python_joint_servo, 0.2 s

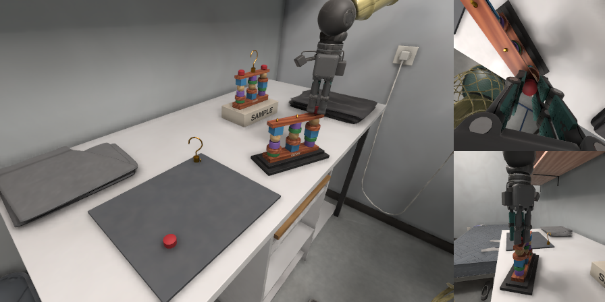R joints 142 60 31 129 -77 -67 47, 559 -323 949, 0 0 -100, 11 -99 -1, 23. Torso joints 612. Camera 457 412 1204, 41 -75 -52, -87 -49 1
arm.servo_j([2.476, 1.041, 0.542, 2.244, -1.347, -1.171, 0.824])
arm.gripper.move(0.023)
torso.move(0.612)

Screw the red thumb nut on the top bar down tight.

arm.servo_j([2.495, 1.019, 0.511, 2.244, -1.337, -1.148, 1.275])
arm.gripper.move(0.012)
